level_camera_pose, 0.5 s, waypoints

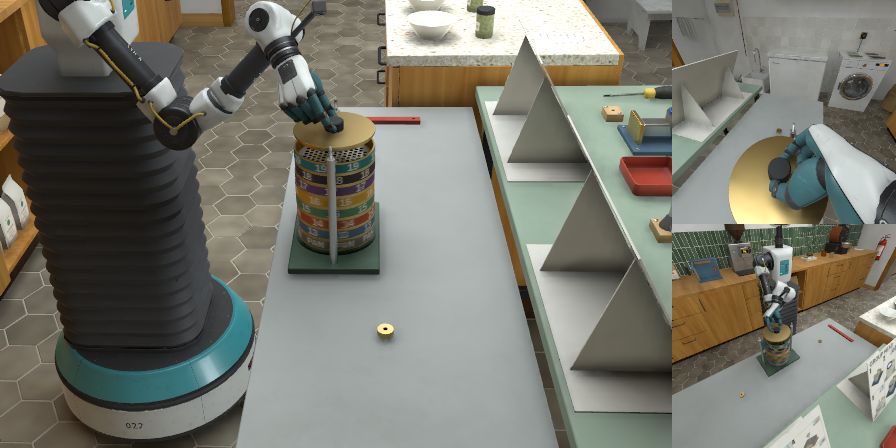R -22 613 1320, 57 82 -4, -7 0 -100, 17, tips 16 25 124, 15 69 125, 6 45 63, -10 43 56, -22 42 51. Base. Camera 878, -1 54 84, 100 2 0
R494653580557582496493500400017t500500500i500500500m500500500r500500500l500500500 B500500500

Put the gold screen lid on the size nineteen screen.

R494657580555582488493491401002t502521494i503480494
